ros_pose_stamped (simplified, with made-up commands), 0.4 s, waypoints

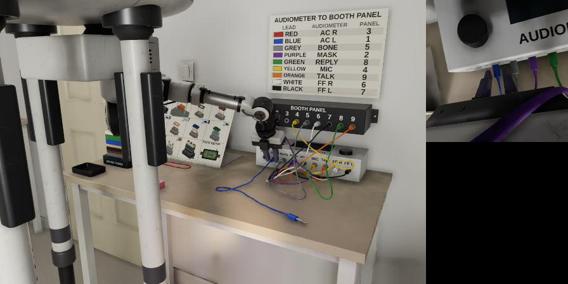R 800 -140 48, 46 0 -89, 0 -100 0, 23. Base. Camera -361 -603 438, 82 51 -26, 52 -85 -1
pose: {position: {x: 0.8001, y: -0.1398, z: 0.0485}, orientation: {x: 0.972, y: 0.002, z: 0.237, w: 0.002}}
gripper: {position: 0.0233}
base: {forward: 0.0000, left: 0.0000, turn_left: 0.000}

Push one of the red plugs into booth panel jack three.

pose: {position: {x: 0.7946, y: -0.1385, z: 0.0585}, orientation: {x: 0.972, y: 0.003, z: 0.235, w: 0.000}}
base: {forward: 0.0001, left: -0.0002, turn_left: -0.001}
